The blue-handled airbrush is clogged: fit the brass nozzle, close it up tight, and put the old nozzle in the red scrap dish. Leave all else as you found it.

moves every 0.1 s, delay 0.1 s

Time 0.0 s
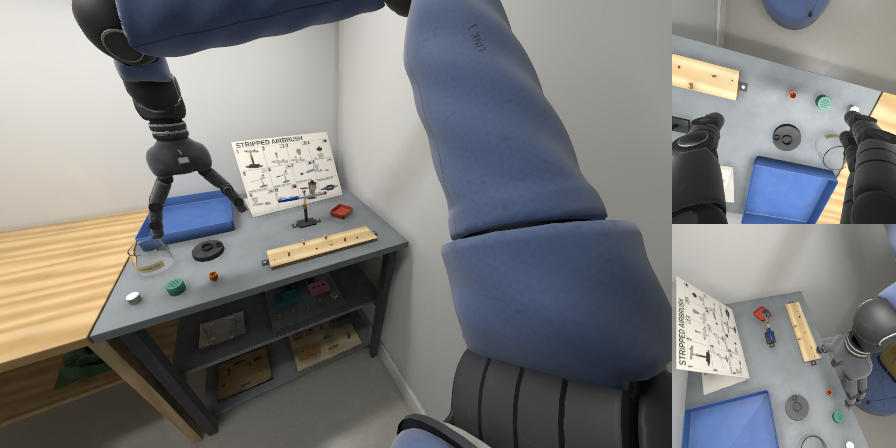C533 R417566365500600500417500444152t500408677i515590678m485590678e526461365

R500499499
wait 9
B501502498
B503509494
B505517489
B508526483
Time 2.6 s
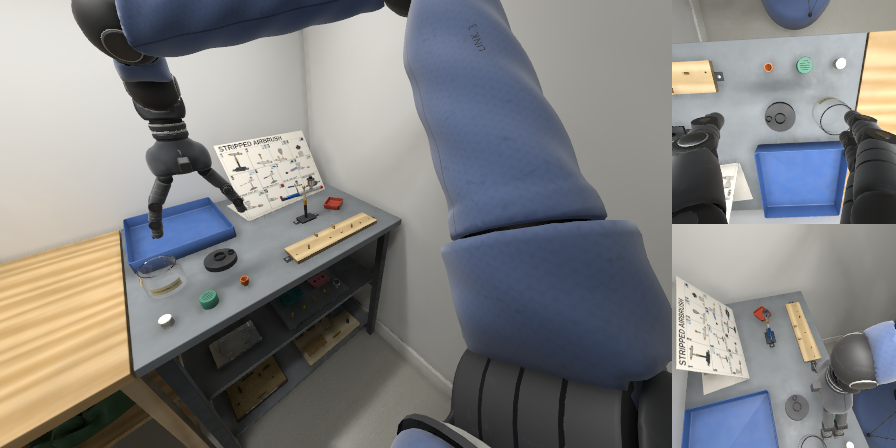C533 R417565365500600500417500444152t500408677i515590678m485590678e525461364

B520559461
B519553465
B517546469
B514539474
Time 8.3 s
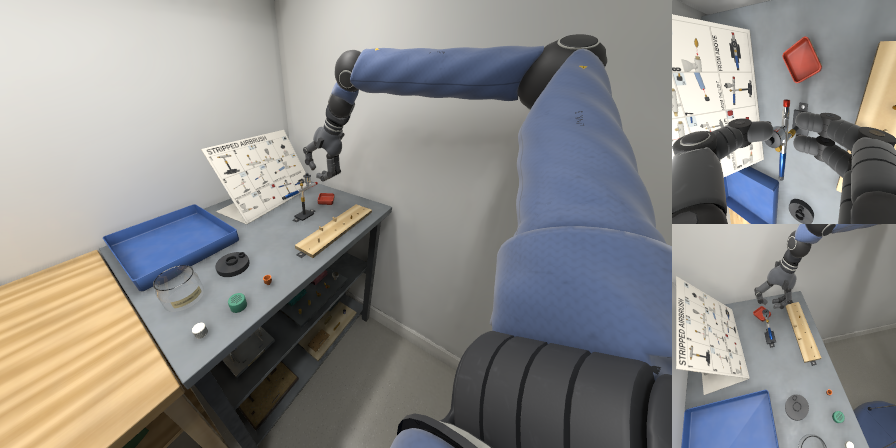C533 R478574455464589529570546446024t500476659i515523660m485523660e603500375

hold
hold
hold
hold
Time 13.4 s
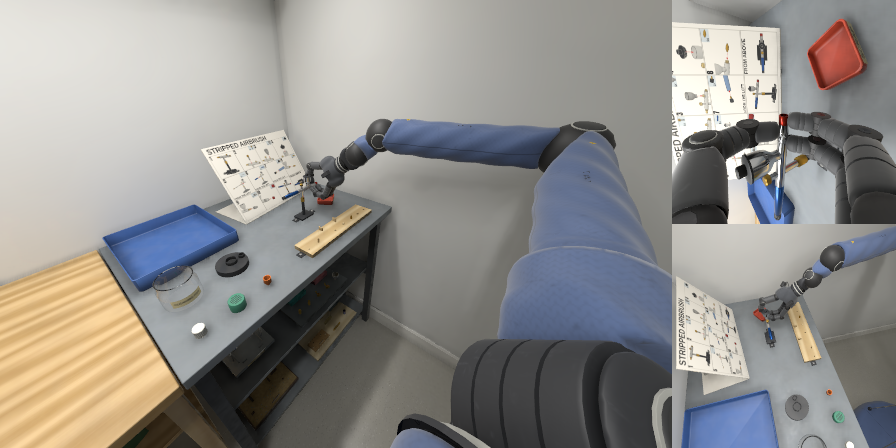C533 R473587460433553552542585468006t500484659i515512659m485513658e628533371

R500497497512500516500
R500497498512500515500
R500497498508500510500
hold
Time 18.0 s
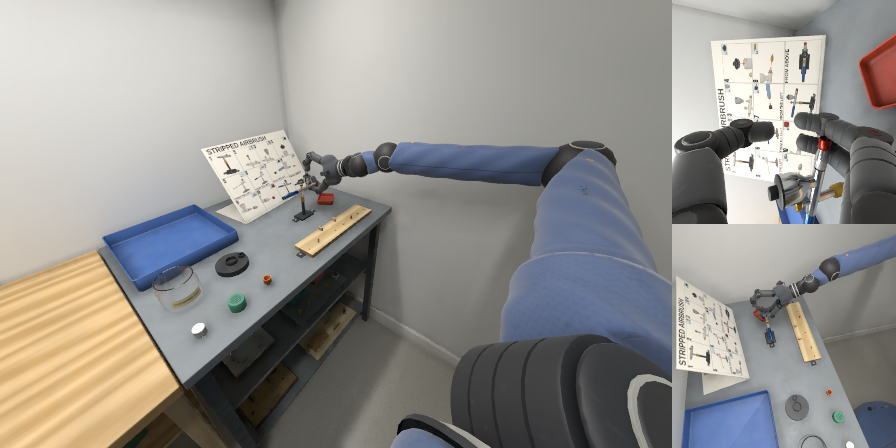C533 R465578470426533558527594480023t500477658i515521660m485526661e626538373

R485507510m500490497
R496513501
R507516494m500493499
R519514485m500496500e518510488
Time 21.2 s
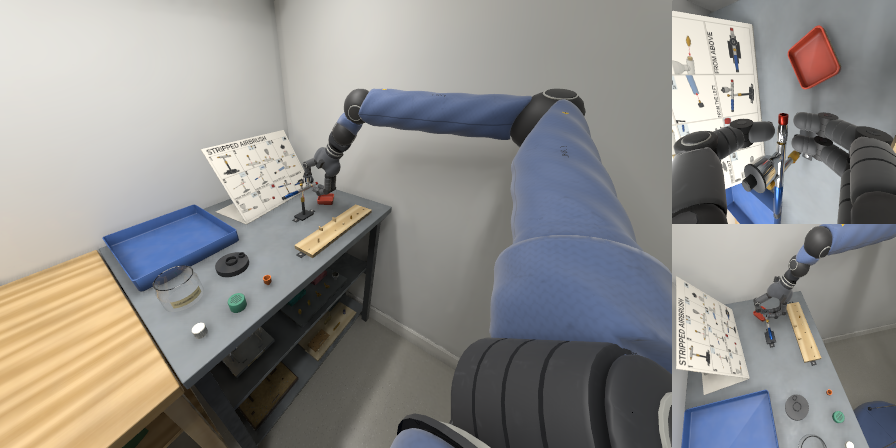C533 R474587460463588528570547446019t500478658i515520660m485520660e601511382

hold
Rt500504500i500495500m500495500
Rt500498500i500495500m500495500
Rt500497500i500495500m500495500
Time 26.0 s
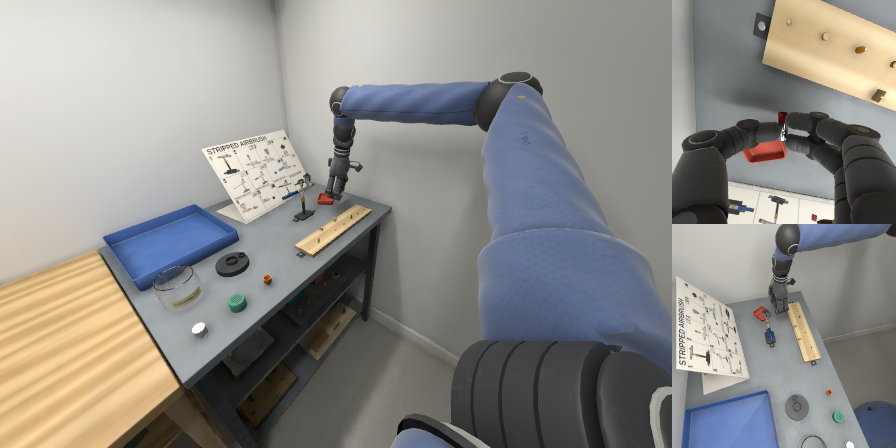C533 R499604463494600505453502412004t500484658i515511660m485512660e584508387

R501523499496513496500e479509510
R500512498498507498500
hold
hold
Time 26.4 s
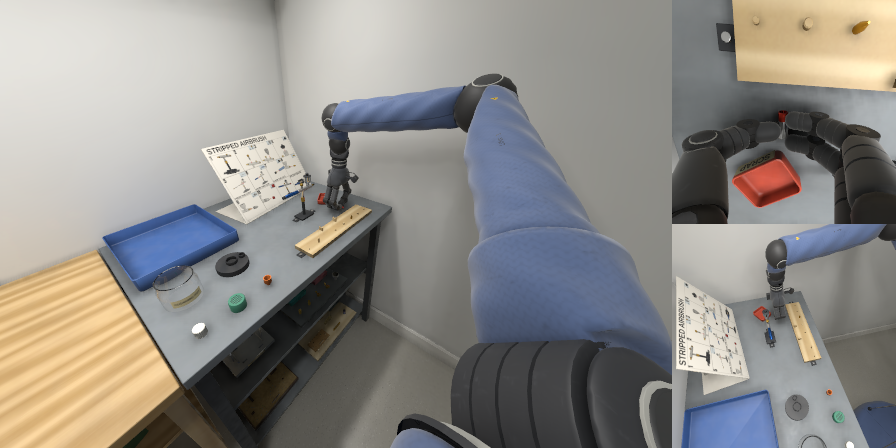C533 R499613462500600500438500421004t500484658i515511659m485512660e579510389

hold
hold
hold
hold
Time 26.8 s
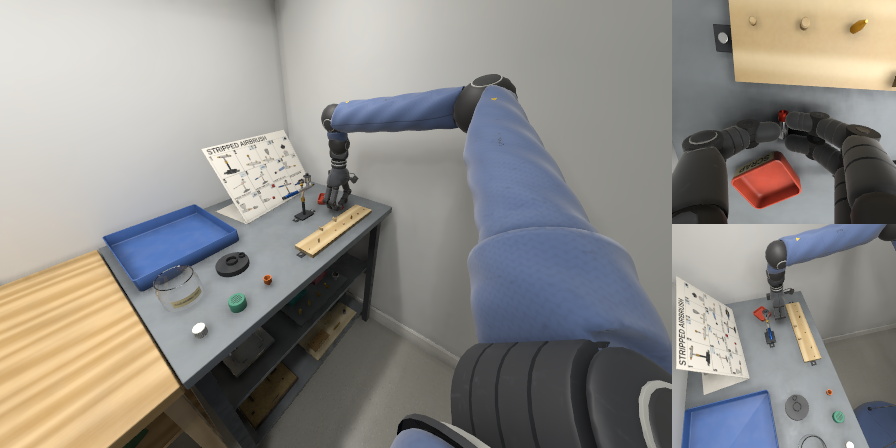C533 R499613462500600500439500421004t500484658i515511660m485512660e579510389

R500499499
R500500499
R500501499
R500498499
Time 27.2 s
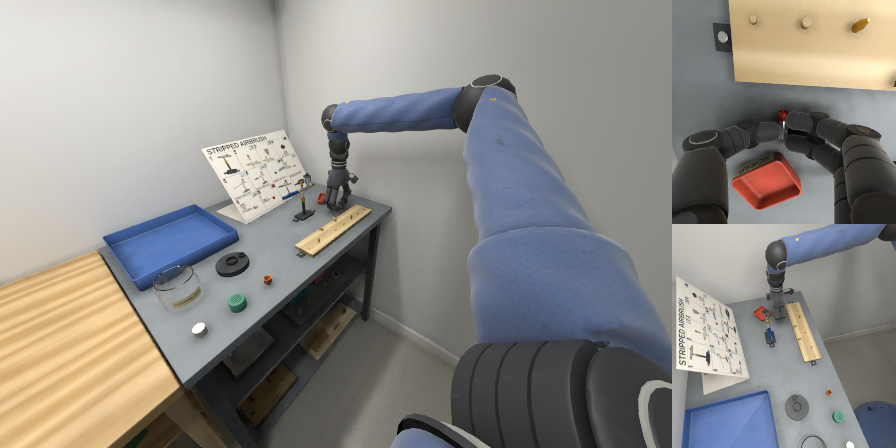C533 R499613463500600500439500421004t500484658i515511659m485512660e579510390

hold
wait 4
Rt500506496m500496498
Rt500503499i500498499m500498499
Rt500499500i500501500m500501500
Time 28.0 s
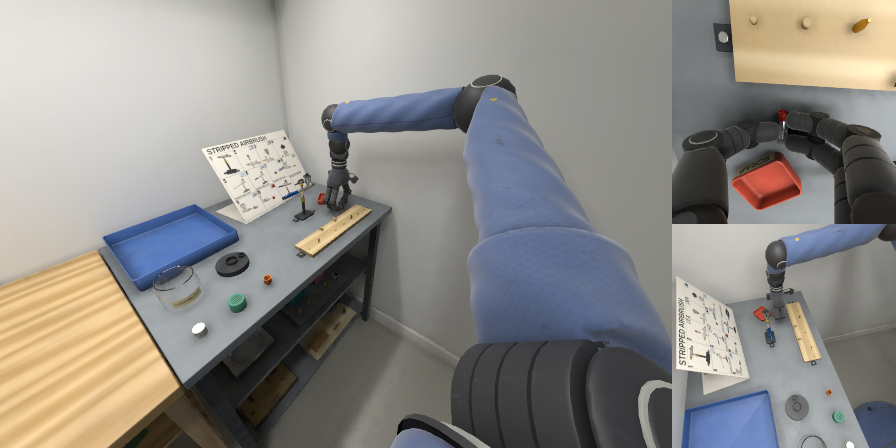C533 R499613463500600500439500421004t500484658i515511659m485512660e579510390

Rt500498500i500502500m500502500
Rt500496500i500504500m500503500
Rt500496500i500505500m500504500
Rt500494500i500508500m500508500
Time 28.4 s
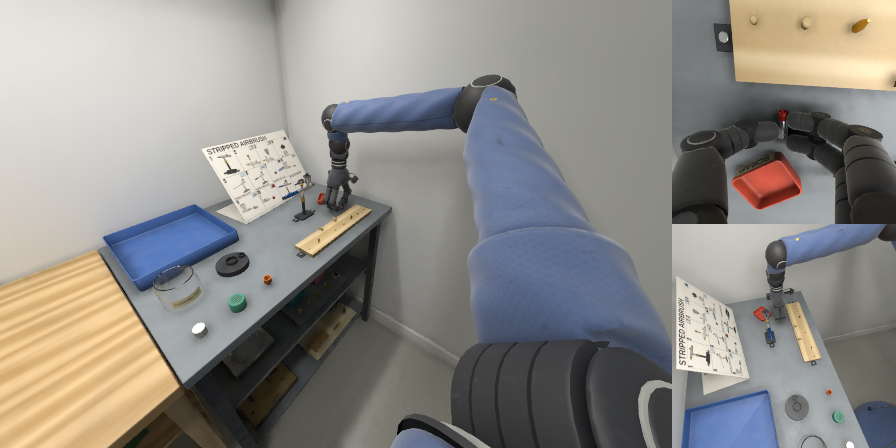C533 R499613463500600500439500421010t500482658i515514659m485514660e579510390

Rt500496500
hold
hold
hold
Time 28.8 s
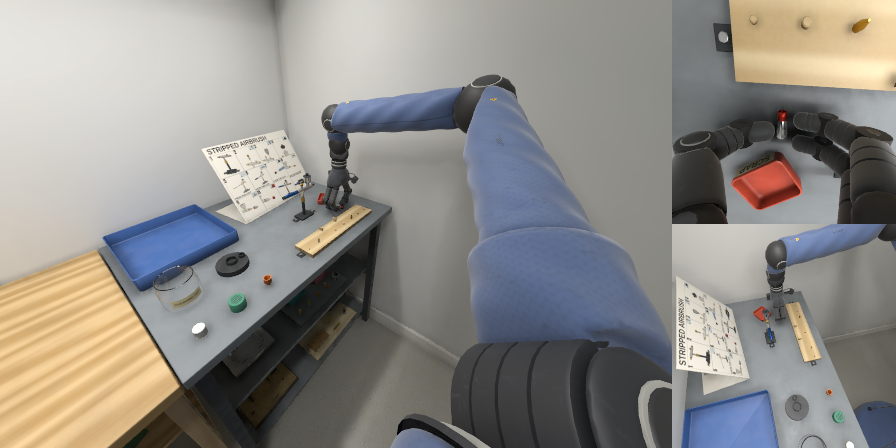C533 R499613463500600500439500421022t500477658i515521660m485521660e579510390

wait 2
R500487499500509499500t500501500m500499500
R500474499500520499500e493487497
R499459500500531500500e491476493
R499451500500538500500t500504500i500496500m500496500e487468490
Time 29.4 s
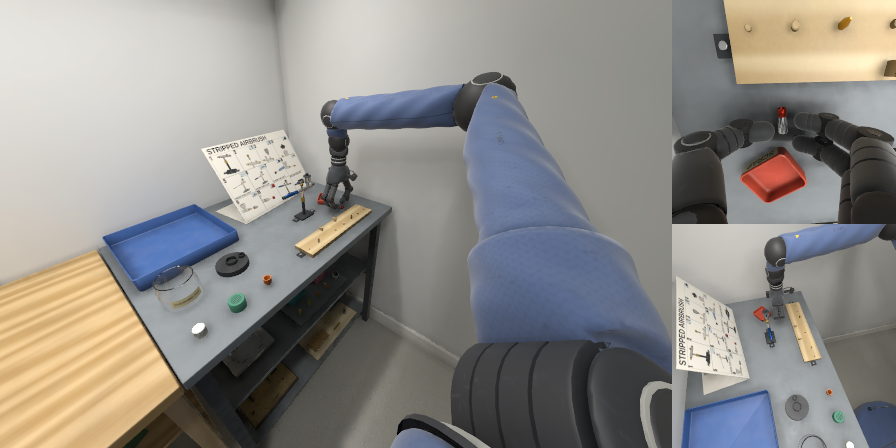C533 R499607463500600500425500434021t500477658i515521660m485521660e578504387

R494452500500544499500t500501500i500499500m500499500e481469491
R489459500500547499500t500504499i500497499m500497499e476474494
R482470501500547499500t500499500i500500501m500499500e474486499
R477478501500547500500t500503499i500498499m500497499e473495503
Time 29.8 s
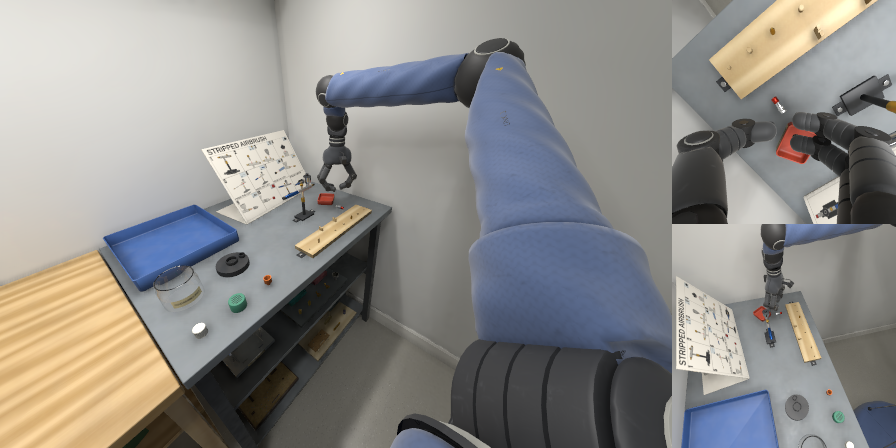C533 R495587464500600500400500500015t500481658i515518659m485518659e570493385

R473485500500547500500t500501501i500498501m500499501e471498505
R470488499500548500500t500502500i500498500m500499500e469497504
R471490498500547500500t500501501i500499501m500500501e470497504
R474492498501545500500t500502499i500498499m500498499e474497502
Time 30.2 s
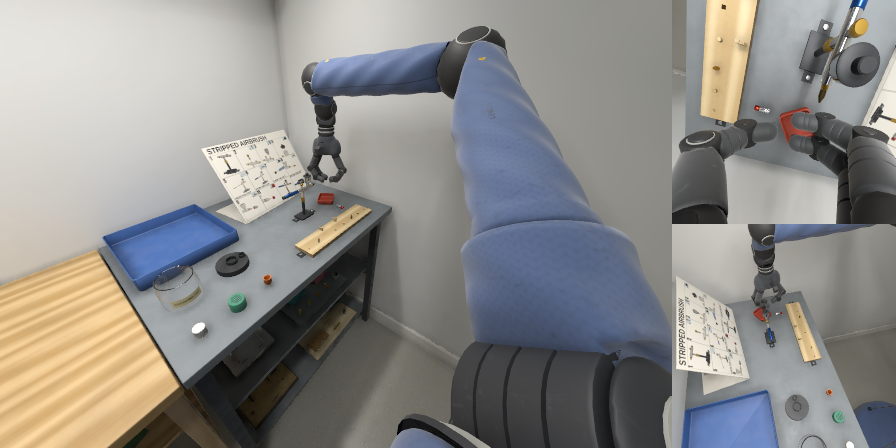C533 R485583464501600500418501557012t500482658i515517660m485517660e559490385

R479494495501543500500t500500501i500500501m500499500e479492499
R485497493501539500500i500501500e483488495
R490498493501531500500t500499501i500501501m500501501e490493497
R495500494500523501500e497502501
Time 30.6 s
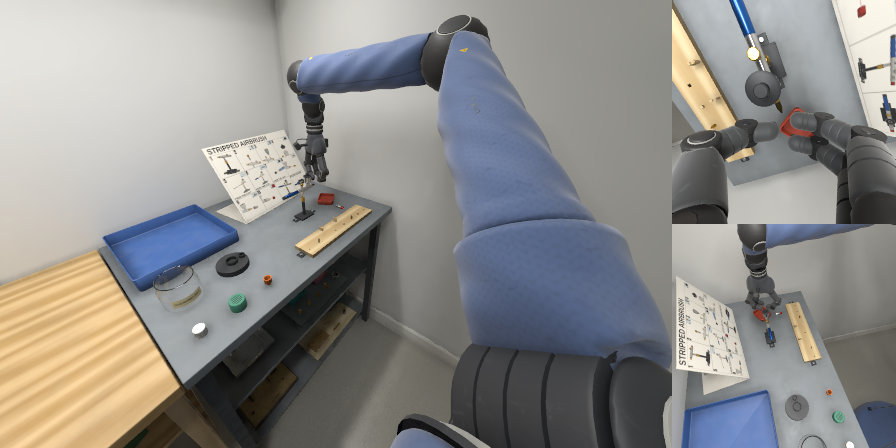C533 R477581462501600500464500593012t500482659i515517660m485516660e553486383

R498500496500512501500e500505503
R499499498500504500500
R499498498
hold
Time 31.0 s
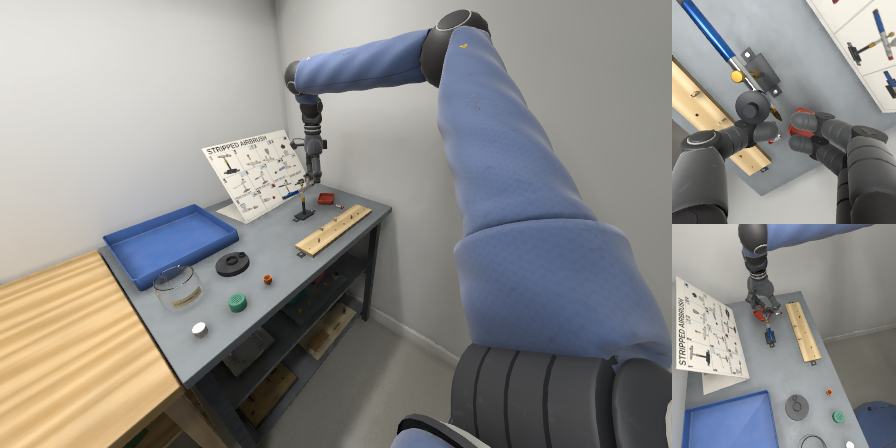C533 R476582461501600500479500598012t500482659i515517661m485517660e553486383

hold
hold
R499501495500495501500
R499504492500491501500
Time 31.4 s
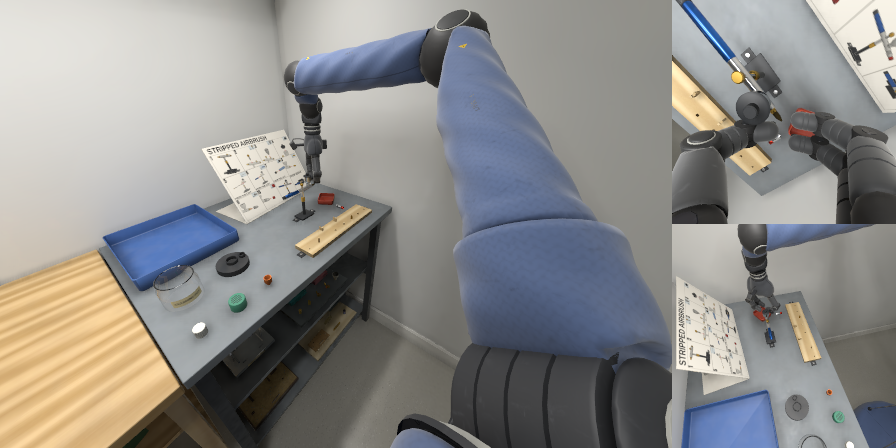C533 R476582461500600500476500597012t500482659i515517661m485517660e554486383

R499507492500490500500
R499508493500492500500
R498509495
R499507496
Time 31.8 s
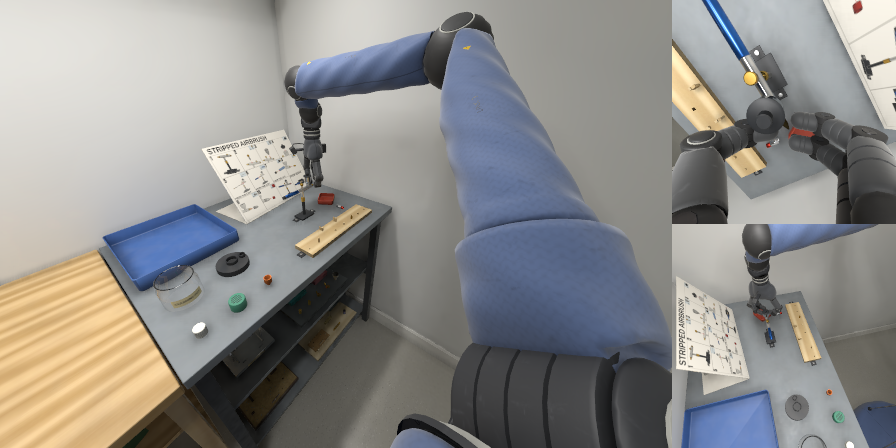C533 R476586459500600500466500594012t500482659i515517661m485517660e556487384

R499504497
hold
hold
Rt500505500i500495500m500495500
Ri500494500
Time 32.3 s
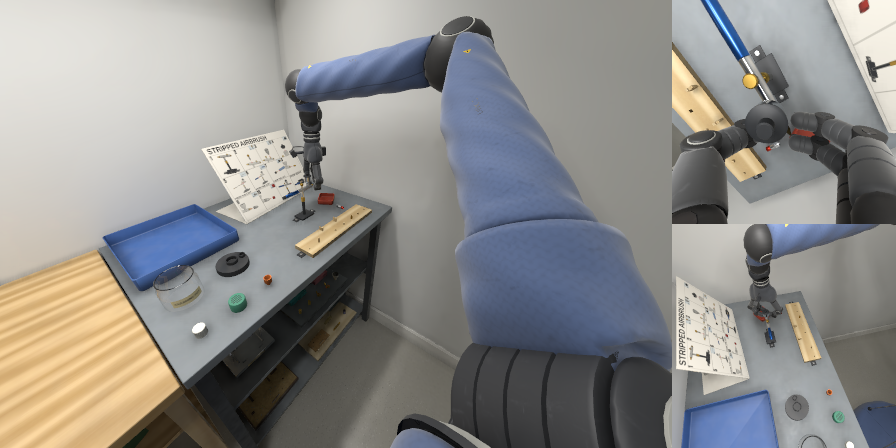C533 R475588458500600500466500594012t500482659i515517661m485517660e556488384

Rt500505500m500494500
Rt500504500i500494500m500494500
Rt500504500i500494500m500495500
Rt500499499i500499499m500499499
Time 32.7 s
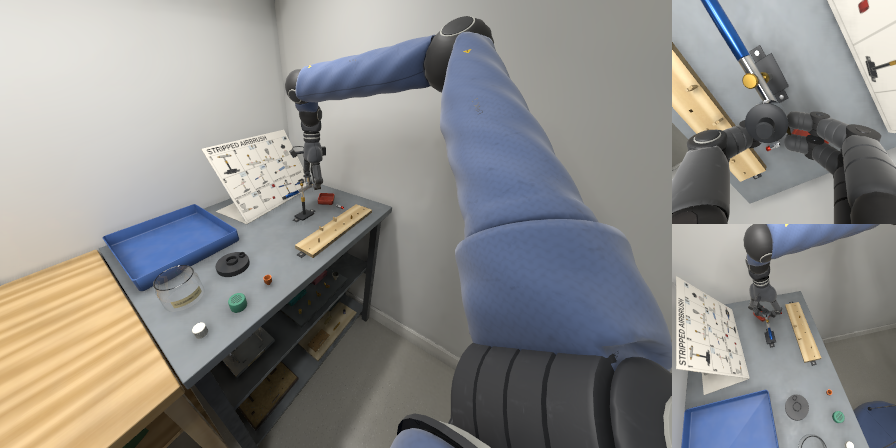C533 R475588458500600500466500594000t500488659i515511661m485509661e556488384

Rt500504496i500496496m500497497
Rt500509493i500491493m500494495
Rt500513492i500488493m500491494
Rt500510494m500493496
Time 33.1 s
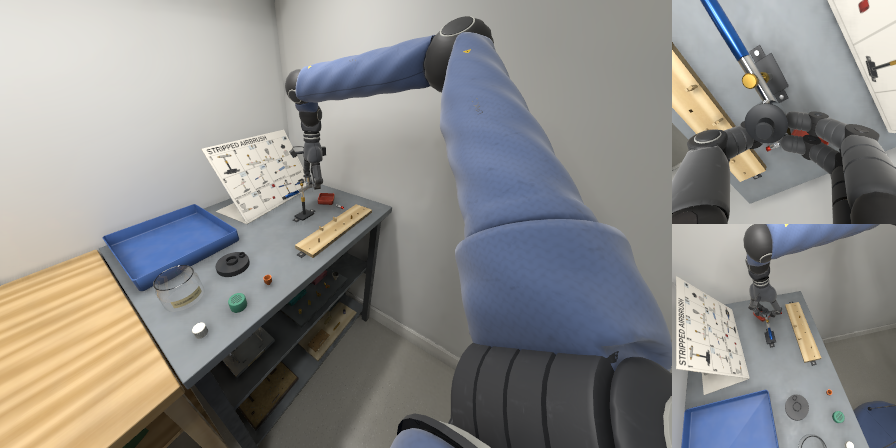C533 R475588458500600500466500594000t500490657i515510660m485505657e556488384

Rt500507496i500490495m500496499
Rt500503499i500492497m500500501
Rt500502499i500493497
Rt500503499
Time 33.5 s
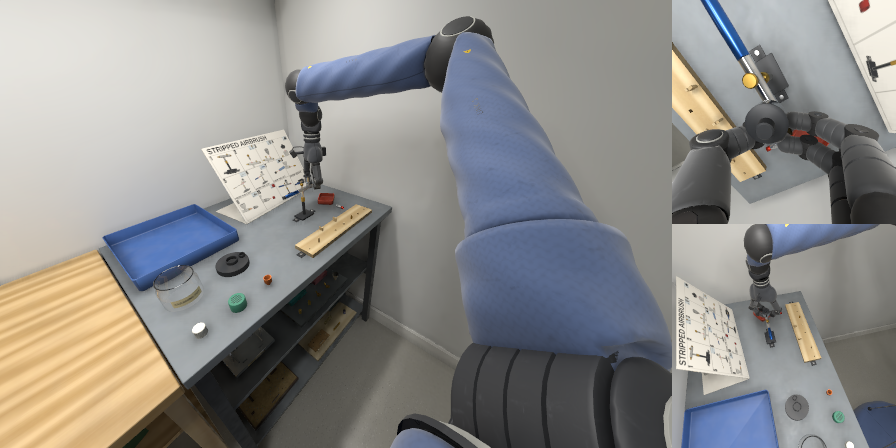C533 R475588458500600500466500594000t500491657i515510661m485503657e556488384

Rt500504498i500492496m500499500
R501498500
R502498502
R504498504
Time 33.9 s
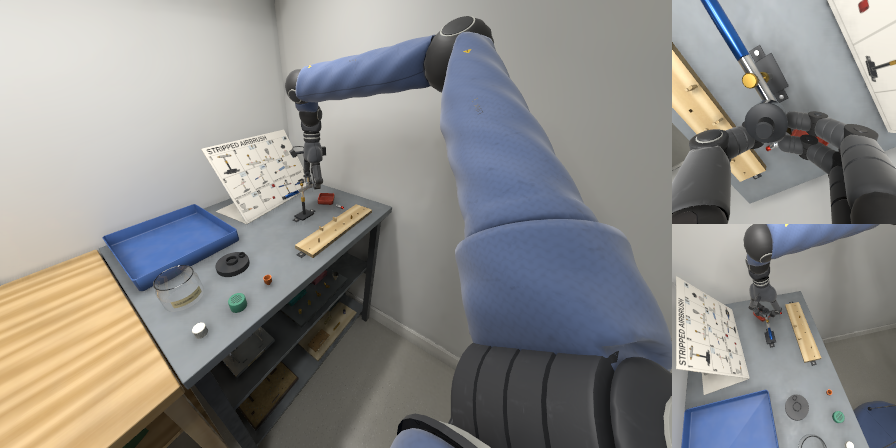C533 R476588459500600500466500594000t500490658i515509661m485504658e556488384

R506498505t500506497i500492495m500498499
R508498509t500507496i500491495m500497498
R511498514
R515500521t500508496i500490494e493506504
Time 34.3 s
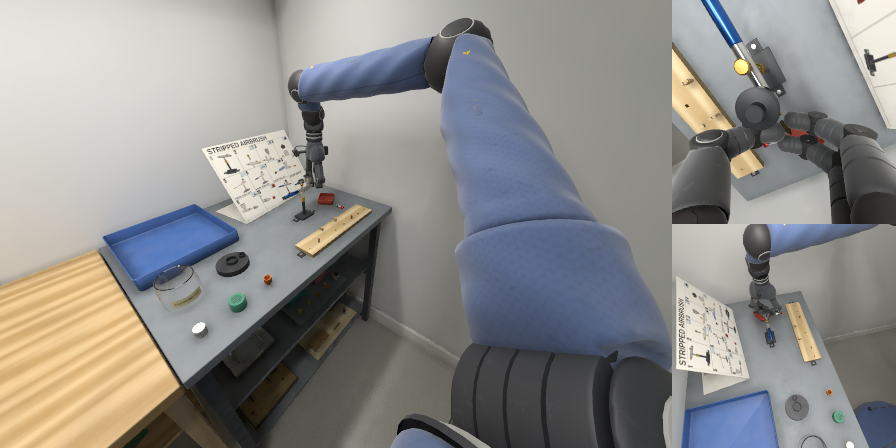C533 R478587462500600500466500594000t500490658i515509660m485503657e556489385

R519504528e491508505
R519511530501501500500m500497498e489514509
R514522528501503500500t500508496i500489494m500496498e488521512
R508526521501503500500t500509495i500488493m500495498
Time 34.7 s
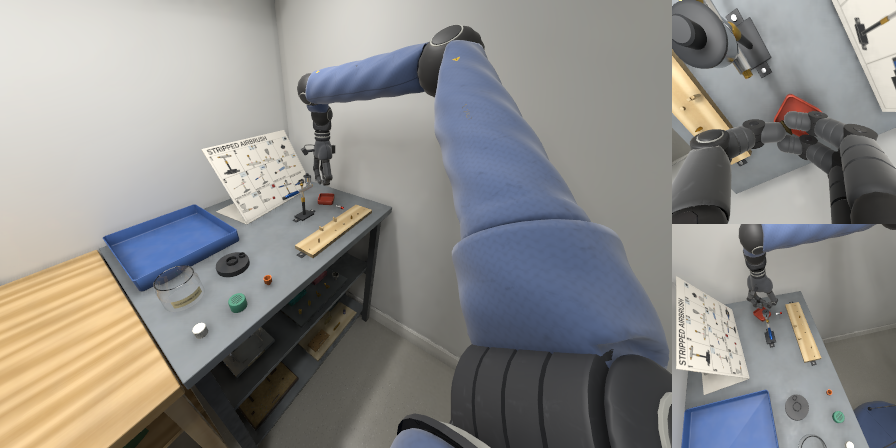C533 R486593475500600499468501595000t500491658i515509660m485503657e552493388

R503522514501503500500t500510494i500487492m500495497
R501513507t500511493i500486491m500494496
R500505501
hold
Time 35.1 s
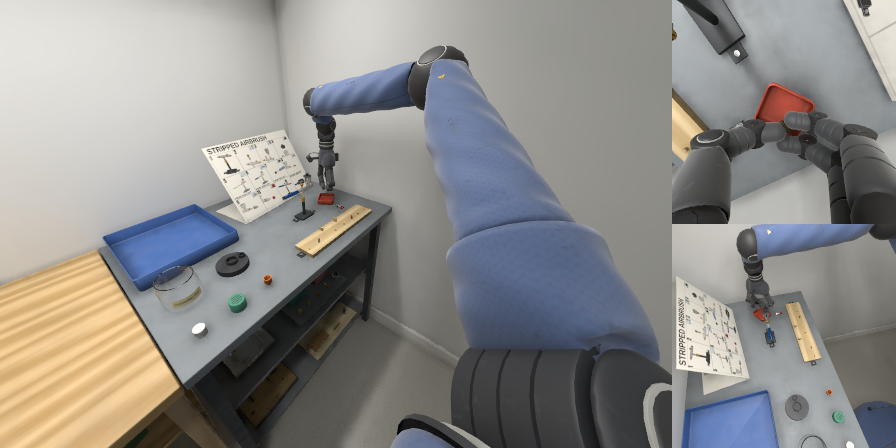C533 R487600480500600500470500595000t500491657i515509660m485502657e551498390

R500498498t500511494
hold
R498503498
R496511497
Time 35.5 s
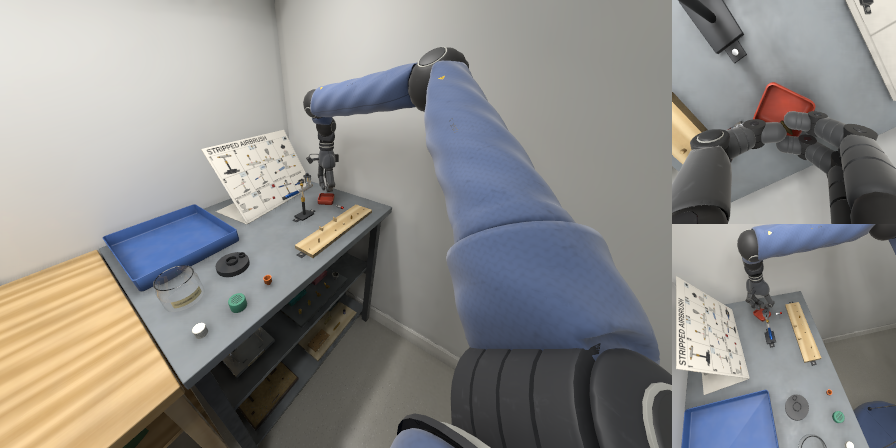C533 R487600480500600500470500595000t500491657i515509660m485502657e551498390

R496517496
R497518497
R499513497t500506497i500492496m500497498
R499505498t500500499i500499500m500499500
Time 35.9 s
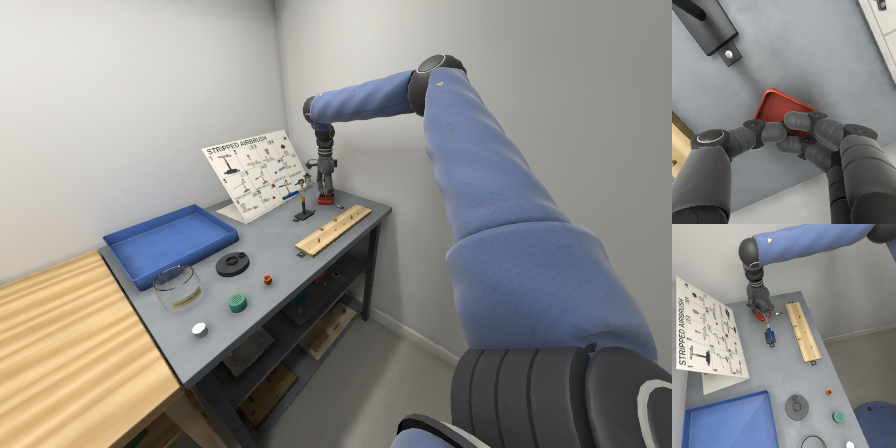C533 R486608479500600500470500595000t500491657i515509660m485502657e552502391

Rt500499500i500501500m500501500
Rt500497500i500502500m500503500
Rt500497500i500503499m500504500
Rt500492501i500507499m500511501
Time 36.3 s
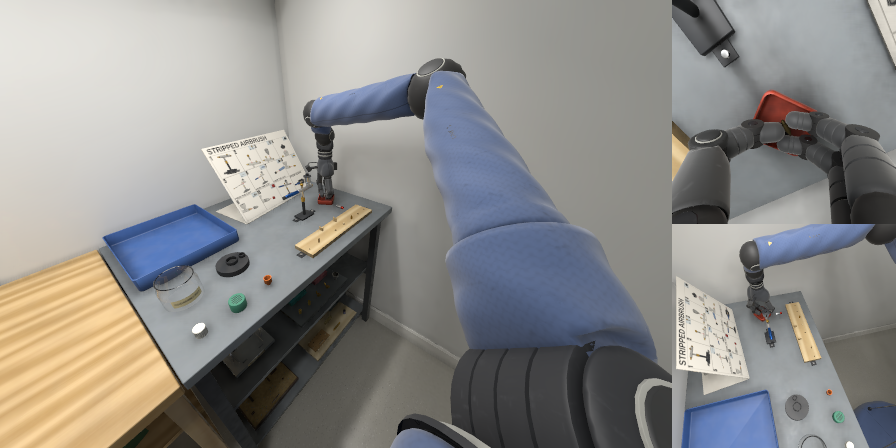C533 R485608479500600500470500595000t500488658i515512661m485504657e552502392

Rt500492500m500511502
Rt500496500i500504500m500509502
Rt500499500i500501500m500505502
Ri500499500m500503501
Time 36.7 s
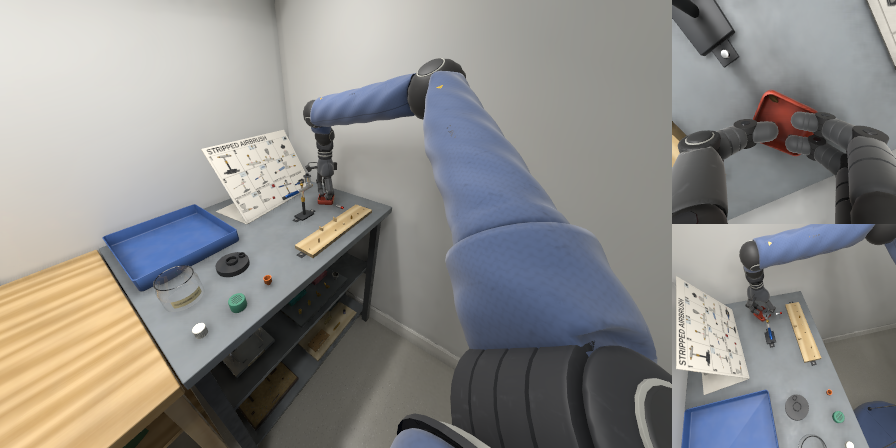C533 R485608479500600500470500595012t500481658i515518660m485515659e552502391

hold
hold
R502487496500498500500e496494498
R505476491500494500500
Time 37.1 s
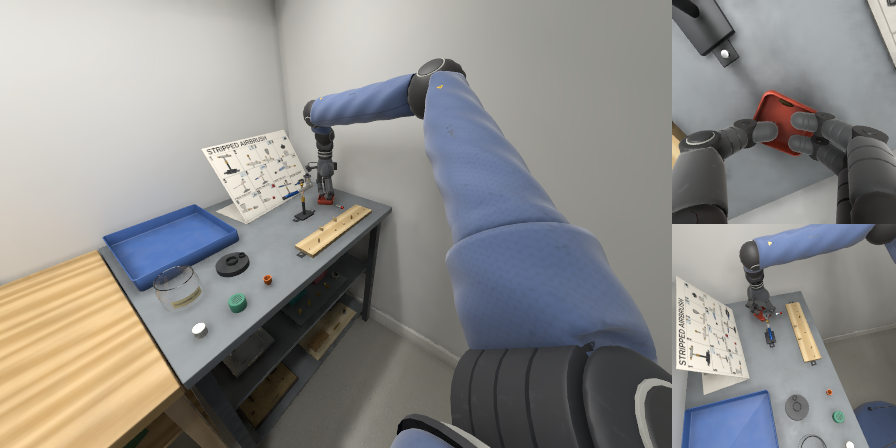C533 R485608479500600500470500595013t500481658i515517660m485517660e552501391

R513476476500483500500
R523486462500471500500
R529495454500463500500
R530498451499461500500e553498487
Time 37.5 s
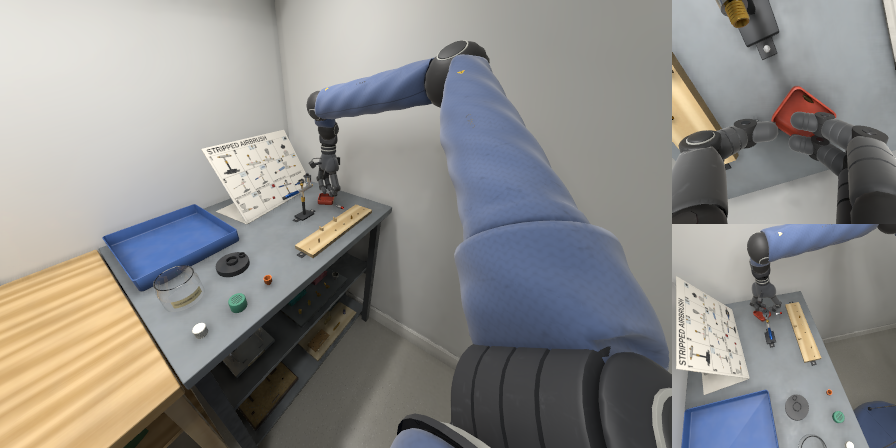C533 R492601468500600501443499582013t500481658i515517660m485517660e568494385

R530499450499461499500
R529500452499463499500
R527503455499472499500
R524507461499482499500e536506489
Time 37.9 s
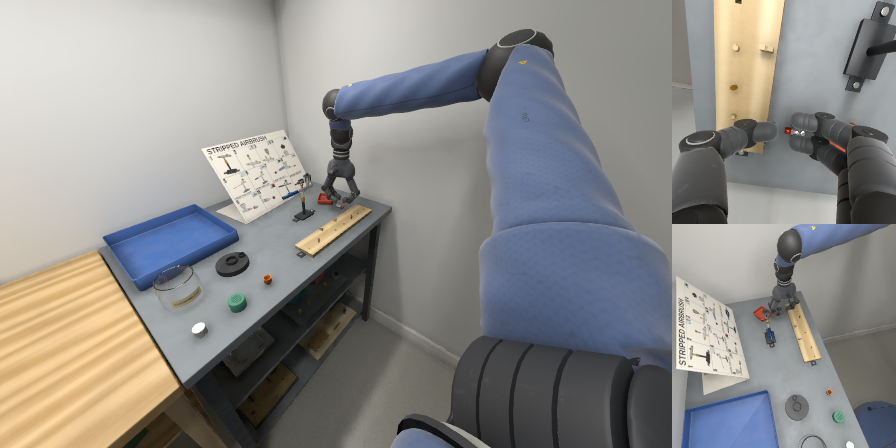C533 R504601449500600501409499541013t500481658i515517660m485517660e590493379

R518508470499491500500e526507492
R513507478
R507504487
hold
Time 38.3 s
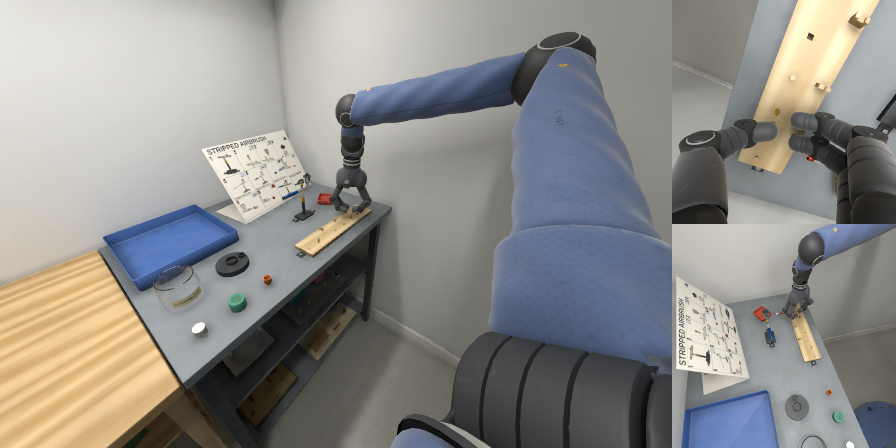C533 R511605437500600501405499530013t500481658i515517660m485517660e599496376

R500498498
hold
hold
hold
R500500499
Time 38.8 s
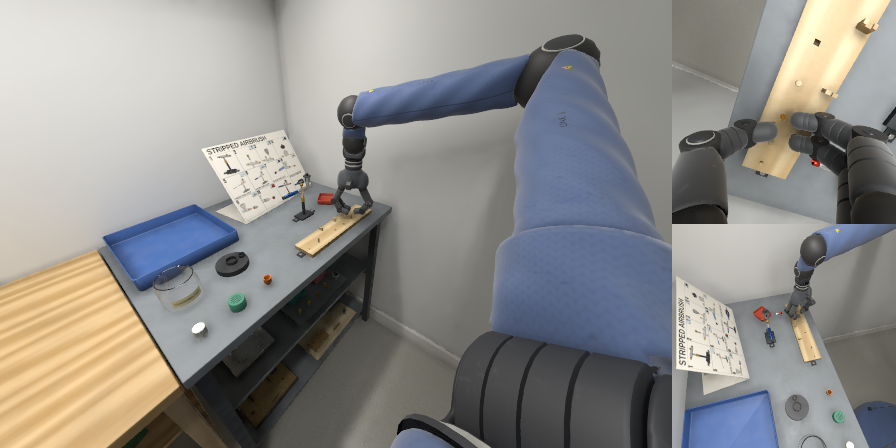C533 R511605437500600500405500530013t500481658i515517660m485517660e599496376

R500502498
R501504498
R501504498
R501504498
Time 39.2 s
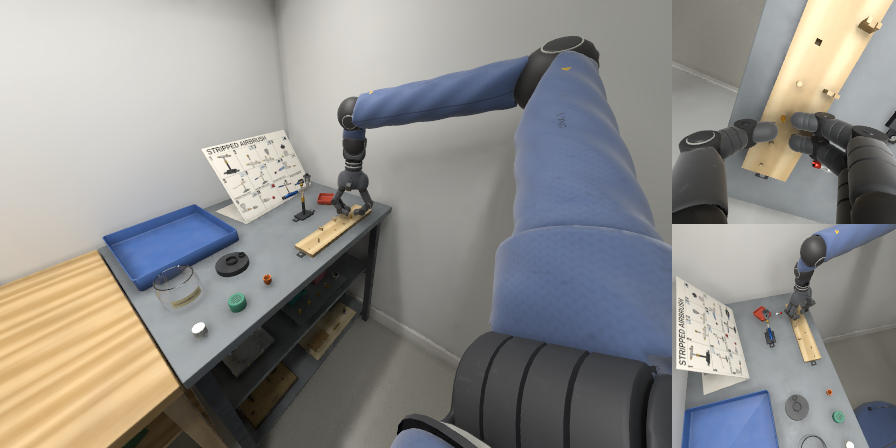C533 R512607437500600500405500530013t500481658i515517660m485517660e600497376

R500504498
R500504498
R500502499
R500501499
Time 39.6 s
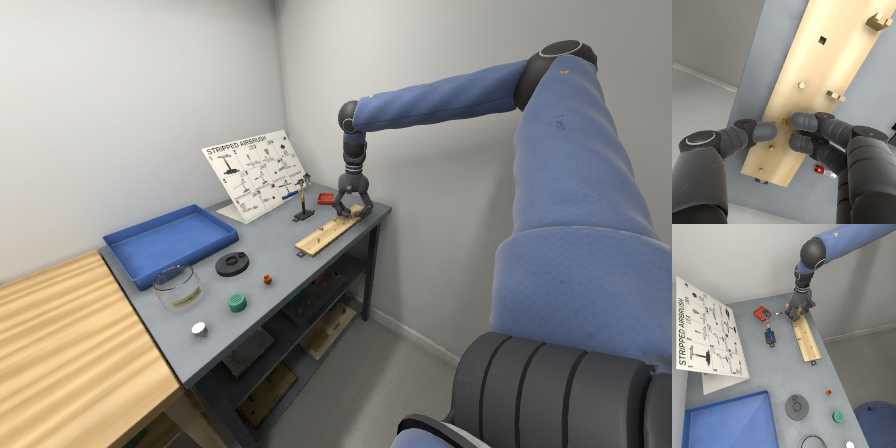C533 R512609437500600500405500530013t500481658i515517660m485517660e600498376

R500501499
R500501498
R500501498
R499500499
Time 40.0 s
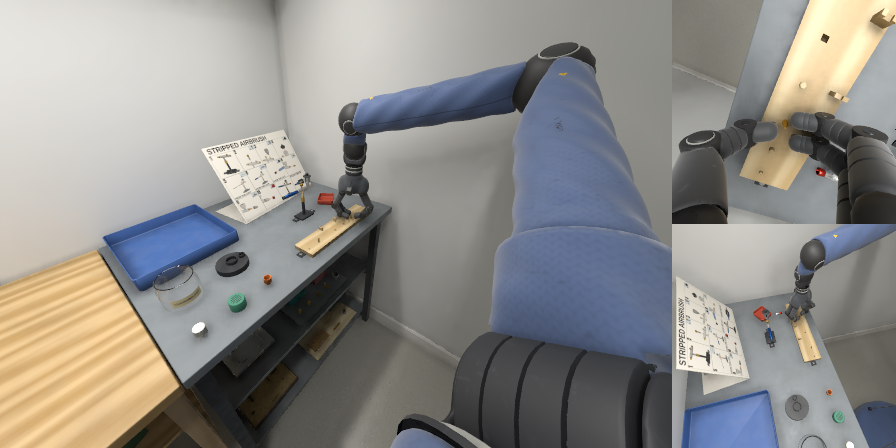C533 R512610437500600500405500530013t500481658i515517660m485517660e600498377

R500498499
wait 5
R499498499
Rt500504500i500496500m500496500
Rt500505500i500495500m500495500
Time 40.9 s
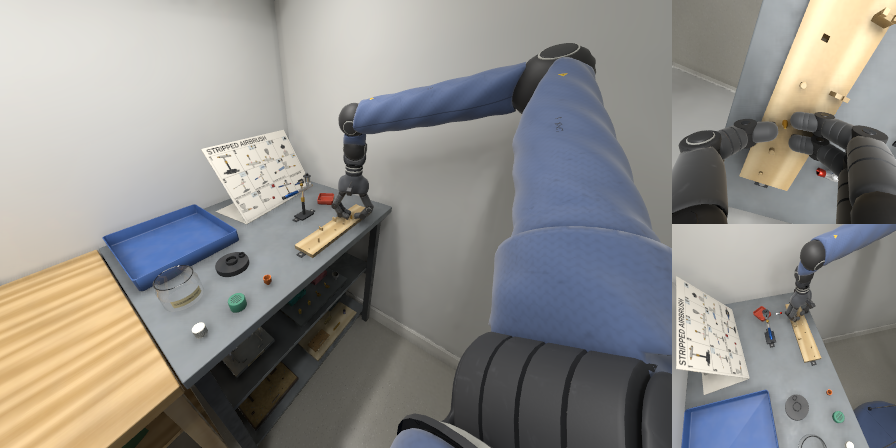C533 R512610437500600500405500530011t500482658i515516660m485516660e600498377

Rt500505500i500495500
Rt500504500i500495500m500495500
Rt500503500i500495500m500495500
Rt500503500i500495500m500495500
